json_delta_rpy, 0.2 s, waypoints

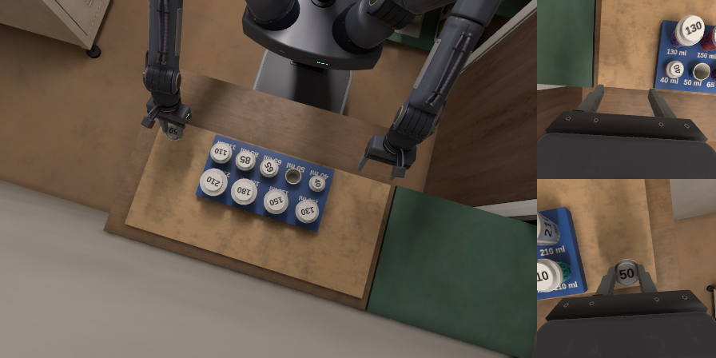R 550 -313 88, 34 -3 -94, -9 -100 0, 38. L 510 284 158, 34 0 -94, 0 -100 0, 80. Base. Camera 761 45 1119, -15 -4 -99, -29 96 0

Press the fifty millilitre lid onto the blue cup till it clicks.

{"right": {"position": {"x": 5.6, "y": 92.9, "z": 34.0}, "rotation": {"roll": -0.1, "pitch": 0.1, "yaw": 5.2}, "grip": 0.33}, "left": {"position": {"x": 0.3, "y": 0.6, "z": -0.3}, "rotation": {"roll": 0.1, "pitch": -0.5, "yaw": 0.0}, "grip": 0.72}, "base": {"forward": 0.1, "left": 0.0, "turn_left": 0.0}}
